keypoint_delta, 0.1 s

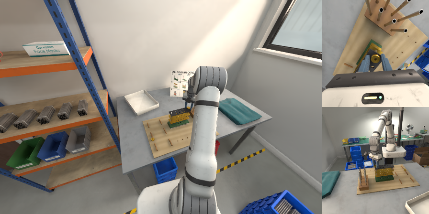R 225 564 669, 0 100 0, 85 0 -52, 33. Base. Camera 1559, 0 64 77, 100 0 0

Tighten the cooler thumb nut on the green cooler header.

R500500500515500492486500509
